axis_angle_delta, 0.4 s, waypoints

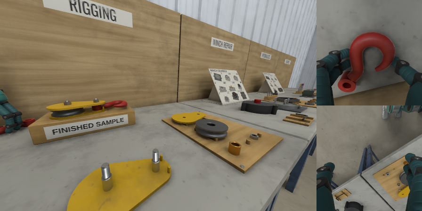R 306 -373 251, 0 0 -100, 0 100 0, 126, tips 0 -75 146, 12 74 147, -12 74 147. L 505 593 8, 0 -2 -100, -18 98 -2, 72, tips 0 48 145, 12 -41 147, -12 -41 147. Base. Head 4 14. Camera 201 6 176, 97 7 -24, 7 -100 0

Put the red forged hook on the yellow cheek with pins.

right position: 0.0 0.0 0.0
left position: 0.0 0.0 0.0; rotation: -0.34 -0.01 -0.94 0.7; gripper: 5.4; thumb: 0.0 -2.2 -0.2; index: 0.0 1.9 -0.3; middle: 0.0 1.9 -0.3
base: 0.0 0.0 0.0
head: -0.9 0.0
